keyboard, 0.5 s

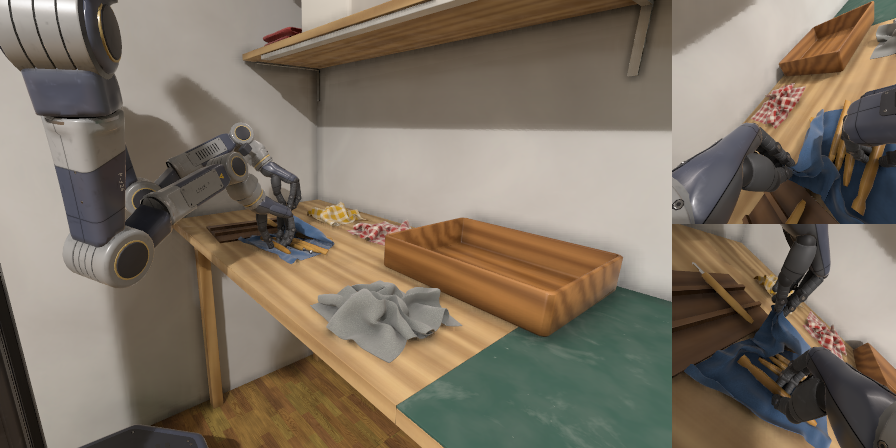R -154 294 881, 5 100 5, 71 -7 70, 9, tips 17 35 124, 21 60 126, 4 58 125, -13 56 122, -28 56 110. L -138 232 1008, 8 99 -10, -100 7 -7, 0, tips 13 -43 124, 22 -51 126, 4 -51 125, -13 -47 122, -28 -49 109. Base. Camera 1070, 0 27 96, 100 -1 0

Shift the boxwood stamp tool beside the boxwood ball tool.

R> z13 thumb -1 -12 2 index 0 7 1 middle 0 5 1 ring 0 7 0 little 1 5 0
